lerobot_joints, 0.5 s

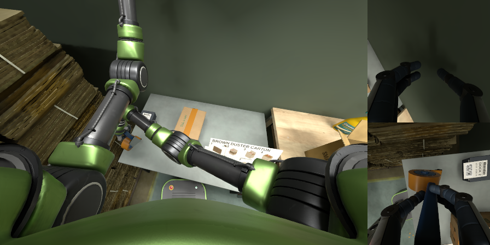R joints -54 47 51 39 -102 71, 412 357 277, 8 16 -98, 97 -24 4, 10, tips 0 -13 144, 12 10 145, -12 18 146. L joints -5 77 68 23 -59 155, 885 98 839, 74 -19 -64, 53 -42 74, 30, tips 0 24 145, 12 -23 146, -12 -23 147. Torso joints 754. Base. Head 0 60. Camera 103 3 963, 50 0 -87, 0 -100 0
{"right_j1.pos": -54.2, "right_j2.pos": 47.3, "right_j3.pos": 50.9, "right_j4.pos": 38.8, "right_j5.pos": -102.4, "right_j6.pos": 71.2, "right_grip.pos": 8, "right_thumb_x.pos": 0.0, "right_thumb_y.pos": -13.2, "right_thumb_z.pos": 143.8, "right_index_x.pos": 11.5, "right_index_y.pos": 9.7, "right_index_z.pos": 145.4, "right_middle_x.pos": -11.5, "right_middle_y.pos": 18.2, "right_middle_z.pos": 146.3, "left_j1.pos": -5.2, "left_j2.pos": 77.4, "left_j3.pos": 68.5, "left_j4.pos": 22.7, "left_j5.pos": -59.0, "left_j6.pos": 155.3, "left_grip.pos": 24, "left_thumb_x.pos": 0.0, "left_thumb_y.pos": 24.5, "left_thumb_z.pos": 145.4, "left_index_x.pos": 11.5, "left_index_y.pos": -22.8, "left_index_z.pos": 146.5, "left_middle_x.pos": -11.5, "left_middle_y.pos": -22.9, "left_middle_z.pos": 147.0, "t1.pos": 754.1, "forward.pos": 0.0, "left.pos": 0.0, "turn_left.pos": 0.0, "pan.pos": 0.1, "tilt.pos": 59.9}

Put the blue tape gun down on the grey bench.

{"right_j1.pos": -54.1, "right_j2.pos": 45.6, "right_j3.pos": 53.8, "right_j4.pos": 41.6, "right_j5.pos": -101.4, "right_j6.pos": 74.6, "right_grip.pos": 0, "right_thumb_x.pos": 0.0, "right_thumb_y.pos": 3.3, "right_thumb_z.pos": 136.6, "right_index_x.pos": 11.5, "right_index_y.pos": 3.3, "right_index_z.pos": 142.9, "right_middle_x.pos": -11.5, "right_middle_y.pos": -9.0, "right_middle_z.pos": 132.9, "left_j1.pos": -5.2, "left_j2.pos": 77.4, "left_j3.pos": 68.5, "left_j4.pos": 22.7, "left_j5.pos": -59.0, "left_j6.pos": 155.3, "left_grip.pos": 24, "left_thumb_x.pos": 0.0, "left_thumb_y.pos": 24.3, "left_thumb_z.pos": 145.3, "left_index_x.pos": 11.5, "left_index_y.pos": -22.9, "left_index_z.pos": 146.5, "left_middle_x.pos": -11.5, "left_middle_y.pos": -22.8, "left_middle_z.pos": 147.1, "t1.pos": 754.3, "forward.pos": 0.2, "left.pos": 0.0, "turn_left.pos": 0.0, "pan.pos": 0.1, "tilt.pos": 59.9}
